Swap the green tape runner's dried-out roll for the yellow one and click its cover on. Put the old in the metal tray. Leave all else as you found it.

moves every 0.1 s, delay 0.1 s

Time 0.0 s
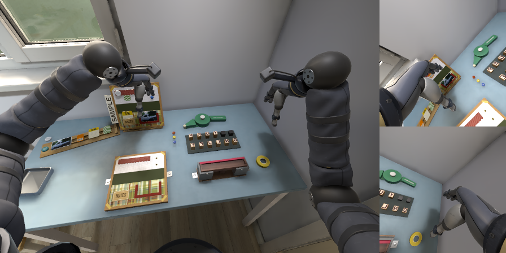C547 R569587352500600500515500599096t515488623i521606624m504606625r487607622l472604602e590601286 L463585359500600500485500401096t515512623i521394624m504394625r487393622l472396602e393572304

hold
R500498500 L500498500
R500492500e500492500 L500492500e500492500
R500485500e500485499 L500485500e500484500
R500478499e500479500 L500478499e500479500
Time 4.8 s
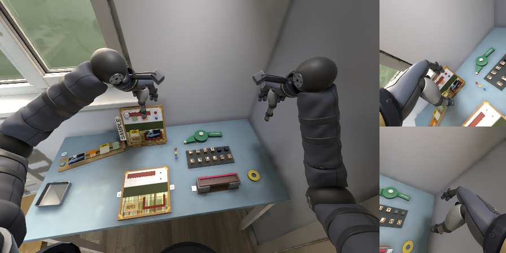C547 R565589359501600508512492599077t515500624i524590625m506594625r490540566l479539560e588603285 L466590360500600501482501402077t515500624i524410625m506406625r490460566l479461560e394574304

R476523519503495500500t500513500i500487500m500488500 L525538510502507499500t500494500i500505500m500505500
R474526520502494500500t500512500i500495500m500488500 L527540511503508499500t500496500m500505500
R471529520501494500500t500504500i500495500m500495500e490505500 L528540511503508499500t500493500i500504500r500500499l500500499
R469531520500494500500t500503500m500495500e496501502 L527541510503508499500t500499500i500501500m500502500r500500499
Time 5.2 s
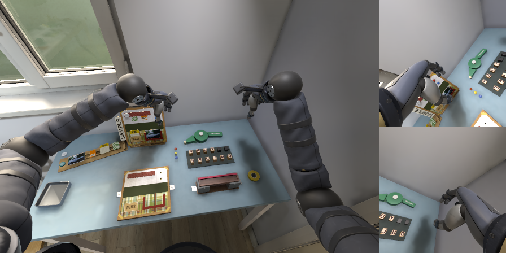C547 R555600368501599512503488599049t515514624i524578625m506580625r490540566l479539560e583606284 L477607365502600504471504404061t515492624i524416625m506415625r490460566l479461560e399583304

R468533519500493500500t500503500e497498503 L526542510503508499500t500499500r500501500
R467535519499493501500t500507499i500497499m500495499r500500499l500500499e497496505 L524543510503508499500t500502500r500500501
R467536519499493501500t500501500i499500500m500499500e498493508 L522543509503508498500
R468537518499493500500t500501500i500501500e493495508 L520545507503508498500
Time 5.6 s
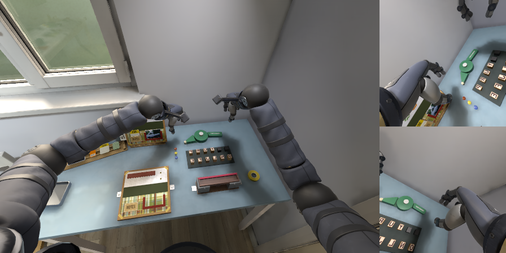C547 R540615377500599510493490599041t515519624i524574625m506575625r490540566l478539560e581605286 L488625369503600507460508409058t515490624i524417625m506416625r490460566l479461559e406591304

R470537517499493500500t500499500e484498507 L517547507503507499500
R470538515498494500500 L514546505502507499500
R473536513498495500500 L510542503502507499500
R475534512498495500500 L506535503502506499500
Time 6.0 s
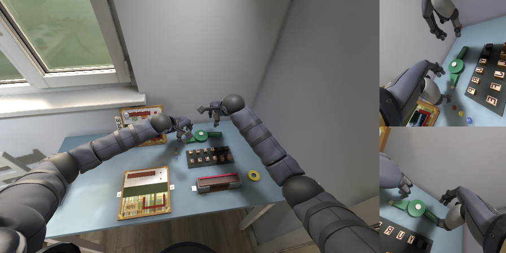C547 R527631383499600507484493598042t515518624i524576625m506576625r490540566l478539559e575604289 L495645372506599510450511414059t515490624i524417625m506416625r490460566l479461559e412599303

R479531510498495500500 L503526501502504499500e503506497
R482528507498496500500 L501516501
R486523505498497500500 L500507500501501500500
R489519503498497500500
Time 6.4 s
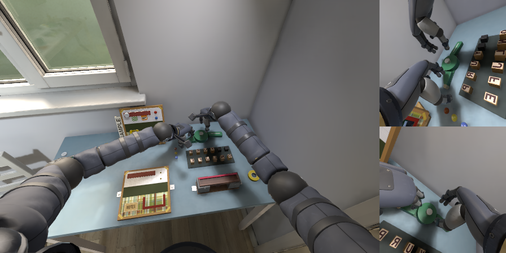C547 R518644387499600503477497597043t515518624i524576625m506576625r490540566l478539559e565603292 L497655373508599512446514417059t515490624i524417625m506416625r490460566l479461559e414602301

R493514501498498499500e493494505 L500499500500500500500
R496509499498499499500e498495504
hold
R500501499
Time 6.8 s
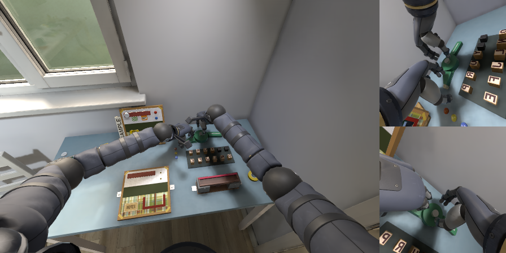C547 R516650387500600500475500597043t515518624i524576625m506576625r490540566l478539559e562601294 L497655373507599512445514417059t515490624i524417625m506416625r490460566l479461559e414602301

hold
hold
R500500500
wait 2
R500504500 L499504500
R500509500e501498502 L499509500
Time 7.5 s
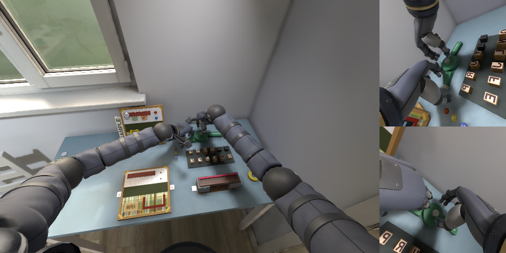C547 R516650387500600500475500597043t515518624i524576625m506576625r490540566l478539559e562601294 L497655373508599512445514417059t515490624i524417625m506416625r490460566l479461559e414602301

R499512500e502497502 L499510499
R500510500e501498502 L500509499
R500509500499500501500 L500508500
R501507500 L500507500
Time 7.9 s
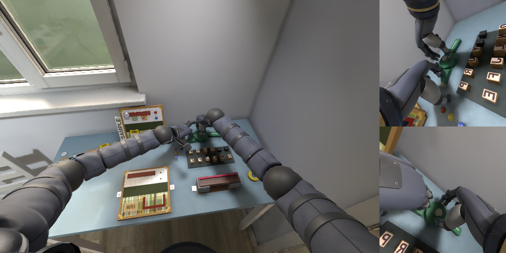C547 R516655387500600500475500597043t515518624i524576625m506576625r490540566l478539559e562600294 L496659373508599512445514417059t515490624i524417625m506416625r490460566l479461559e414603300

R500505500500500500500 L500507499m501499501
L499507499
hold
hold
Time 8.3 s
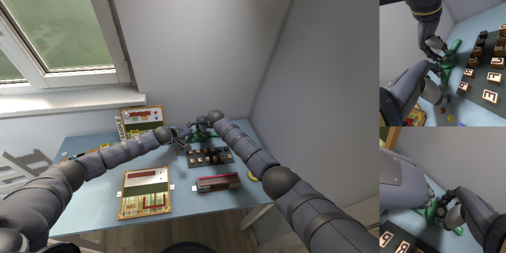C547 R516656388500600500475500597043t515518624i524576625m506576625r490540566l478539559e561600295 L497659373508599513446516418058t515490624i524417625m506417624r490460566l479461559e415604300

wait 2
R501501502 Lm501498502
Li500499501
R500500501
Lm501497502
Li500501500
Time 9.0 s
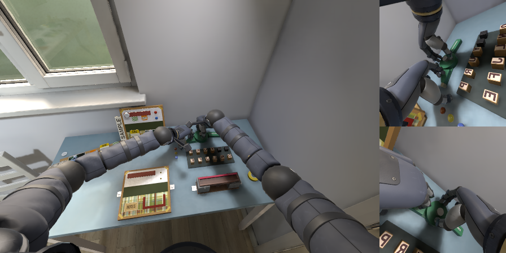C547 R516656388500600500475500597043t515518624i524576625m506576625r490540566l478539559e561600295 L496659373508599514446516418059t515490624i524416626m506417625r490460566l479461559e415604300

Rt500504500i500496500m500496500 Li500501499
R501502501i500495500m500495500
R501503501t500504500m500495500e502498502 Lm500496502
Rt500504500i500495500m500495500e503498502
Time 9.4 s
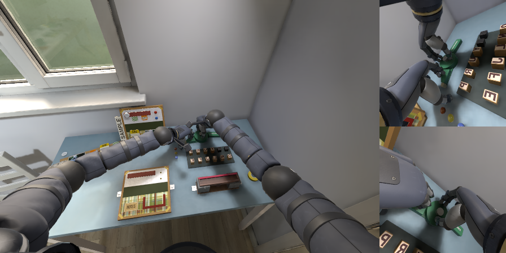C547 R516657388500600500475500597036t515521624i524572625m506572625r490540566l478539559e561600295 L496659373508599514446516418058t515490624i524417625m507417625r490460566l479461559e415604300

R500501501i500496500m500495500
Rt500503500i500496500m500495500
Rt500503500i500495500m500495500 Lm501496502
Rt500503500m500495500 Lm501495502
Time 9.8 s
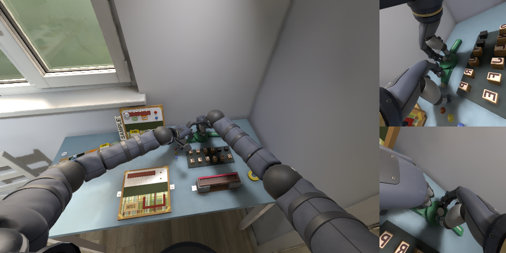C547 R516657388500600500475500597027t515524624i524567625m506566625r490540566l478539559e562599296 L496659373508599514446516418058t515490624i524417625m506417625r490460566l479461559e415604300

Rt500499500i500495500m500495500
Ri500495500m500495500
Ri500495500m500495500
Ri500495500m500495500
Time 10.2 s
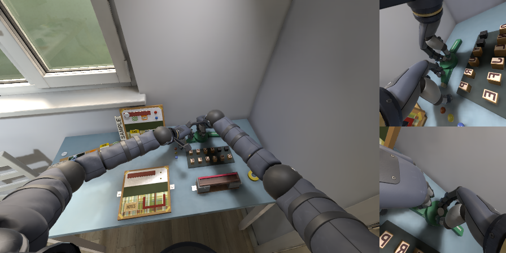C547 R516657388500600500475500597022t515524624i524561625m506560625r490540566l478539559e562599296 L496659373508599514446516418058t515490624i524417625m506417625r490460566l479461559e415604300

Rt500501500i500499500m500499500
Rt501511498i499496499m500496498r500501499 Lm500495502
Rt502520495i498492497m500492496r500500497l501501497 Lm500494502
Rt501519495
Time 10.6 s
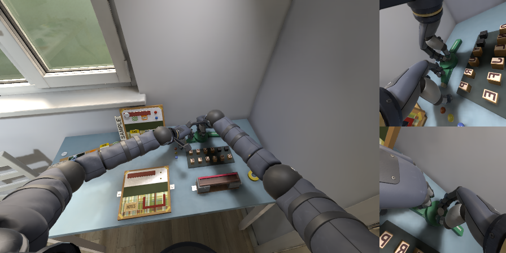C547 R516657388500600500475500597016t515526624i523558625m506557625r490540565l478539559e562599296 L496659373508599514446516418058t515490624i524417625m506417625r490460566l479461559e415604300

Rt501518495i499492497m500491496r500500497 L500508499
Rt501518495i499491497r500500497l501501498 L499512499
Rt501519495m499490496l500500498 L499516498
Ri498491497r500500497l500500498 L498520497
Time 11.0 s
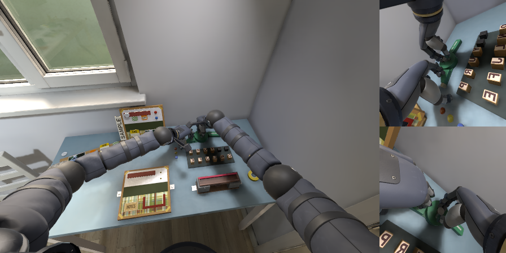C547 R516657388500600500475500597014t516528624i524557625m507557625r490540561l479540556e562600296 L497659374509599514446517418059t515490624i524417625m506415625r490460566l479461559e415604300

Rt501520494m499490495r500501497l500500498 L497523496
R500499502i498490496l500501498 L497523496m501498502
R500497502m500489495r500501498l500501498 Lm501500502
R500495502t501523492i498489495m499488494r500501498l500501498 Li500500501m501503502
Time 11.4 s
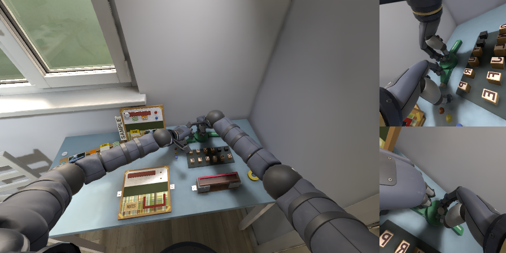C547 R516656388500600500475500597013t516528624i524557625m506556625r490541558l478541553e562600296 L497660374511598517446520418062t515490624i524416625m506410625r490460566l479461559e415605300

R501498502 Lm501505502
Rt502524492i497489496r500501499l500501499 Lm500506502
Rr500501499 Li500502501m500508502
Ri498488496 Lm500509501
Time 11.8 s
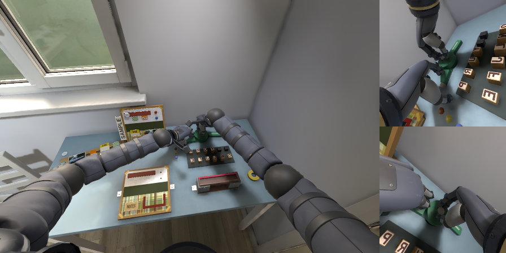C547 R516654388500600500475500597012t515529624i523557625m505556625r490542557l478542551e563599296 L497660374511598517446521418063t515490624i524415625m507410625r490460566l479461559e414605299

Ri498488495r499501499 Lm500510501
Li500502500m500511501
L497523496m500512500
Lm500513500
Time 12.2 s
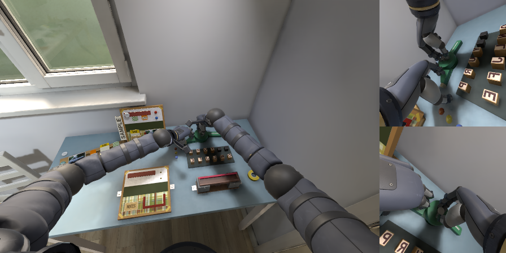C547 R516654388500600500475500597012t515529624i524557625m505556625r489543556l478542551e562599296 L497660374511598517446521418062t515490624i524416625m506411626r490460566l479461559e414605299

R500503504 Lm500513500
Lm500514500
Lm500515500
Lm500515500
Lm500516500
R501500502 L496520495m500517500
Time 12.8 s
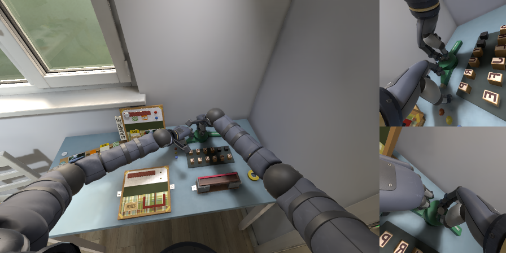C547 R516655389500600500475500597012t515529624i524557625m505556625r489543556l478542551e562599297 L497660375511598517446521419061t515490624i523417625m506412625r490460566l479461559e415605299

R501494502t501522493i498489496m500490495 L496514495m500517499
R502488502 L496507495i501501501m500518499
R505486503500498500500t501521493 L497498495m500519498
R512485505500496500500i497490496 L497489496495499503500t500501500i500499500m500514499
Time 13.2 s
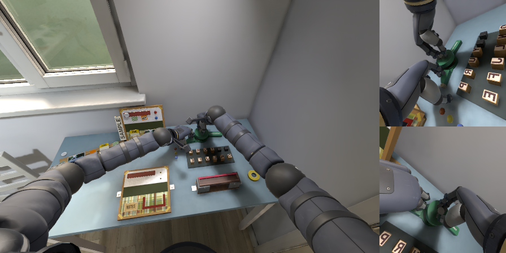C547 R516651388500600500474500597012t515529624i524557625m505556625r489543556l478542551e563599296 L496659373509598515446518418057t515490624i524417626m507420625r490460566l479461559e414605299

R522483508500494500500m500490495 L499479499496497502500i500498499m500505499
R531482511500492500500t501520493 L501470501497495501500m500490501
R537482513500490500500 L504463502497494501500m500487501e502487512
R541481514500489500500 L506462504497493502500m500488501e506485515
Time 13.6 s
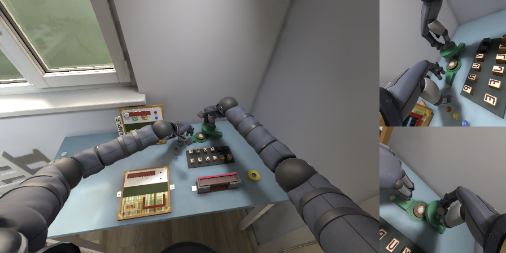C547 R527644392500600500464500593012t515529624i524557625m506556625r489543556l478542551e569595297 L496649372507599510450512414056t515491624i524416625m507424625r490460566l479461559e413602301

R541481515500489500500 L510470507497494502500
R539481514500489500500 L515481511498494501500
R535482512500490500500 L519491515498494501500
R529485510500492500500 L523502518498494501500
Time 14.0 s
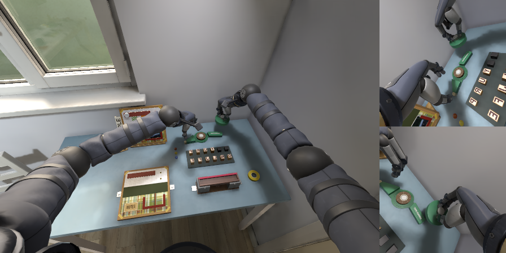C547 R544635398500600500450500586012t515529624i524557625m506556625r489543556l478542551e574587301 L501638376504600507458508410060t515491624i524415625m507416625r490460566l479461559e418597307

R519489507500495500500 L527513520498494501500
R511493504500497500500m500491496 L526522520497493501500
R505497502 L522527517498492501500
L516527512499493501500
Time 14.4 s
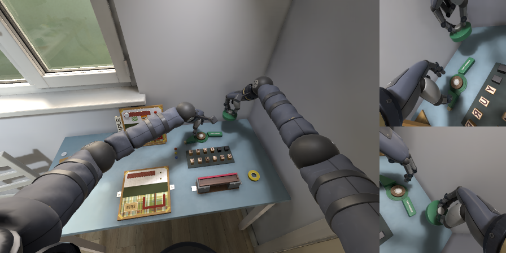C547 R552631401500600500444500583012t515529624i524557625m506556625r489543556l478542551e574579304 L512644384502600503467503406061t515491624i524415625m507416625r490460566l479461559e435597312

L510522507499495501500
L504515504
R499500499 L501507501500499500500
hold
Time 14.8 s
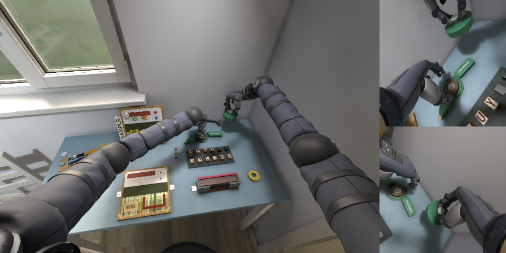C547 R552631401500600500444500583012t515529624i524557625m506556625r489543556l478542551e574578304 L515652387500600501473501404061t515491624i524415625m507416625r490460566l479461559e445599312

hold
L500500500
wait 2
R500498499
R500497498
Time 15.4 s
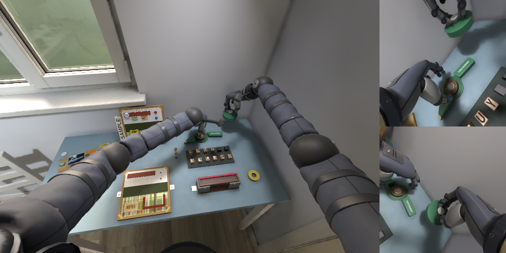C547 R552631401500600500444500583012t515529624i524557625m506556625r489543556l478542551e574579304 L515652387501600501473501404061t515491624i524415625m507416625r490460566l479461559e446599312

hold
hold
hold
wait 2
L500505499
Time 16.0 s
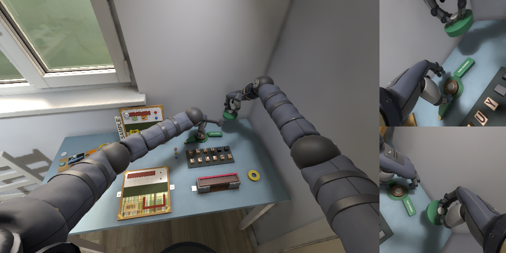C547 R552630401500600500444500583012t515529624i524557625m506556625r489543556l478542551e575579304 L516652387501600501473501404061t515491624i524415625m507416625r490460566l479461559e446599312

Rt502520494i498490496 L500511499
L500515499
L499514499
L500512499
